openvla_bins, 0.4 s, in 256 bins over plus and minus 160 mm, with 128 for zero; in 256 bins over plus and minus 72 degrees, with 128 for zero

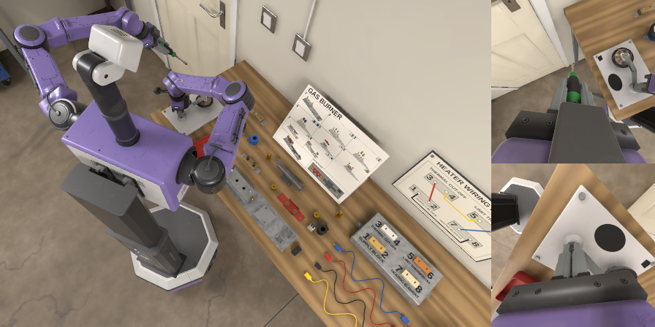R -293 -228 1444, -6 45 89, 2 -89 45, 7. L -353 -507 1394, 49 21 85, 11 95 -29, 25. Base. Camera 1250, 7 -45 -89

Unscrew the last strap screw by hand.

128 128 128 133 92 58 11 128 128 128 128 128 128 24 128 128 128
